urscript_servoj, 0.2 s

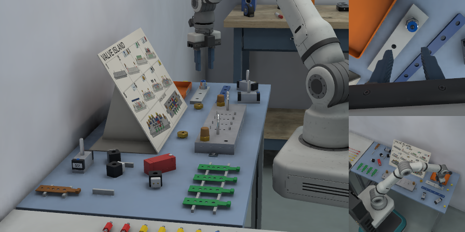R joints 34 35 84 0 61 1, 558 -340 102, -1 0 -100, -57 -82 0, 42. Torso joints 399. Camera -178 1516 566, 40 -86 -31, -91 -41 -2
servoj([0.5983, 0.6195, 1.4626, -0.0035, 1.0639, 0.0136])
rq_move(157)
set_torso([0.399])

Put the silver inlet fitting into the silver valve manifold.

servoj([0.6123, 0.6895, 1.3840, -0.0044, 1.0728, -0.2236])
rq_move(156)
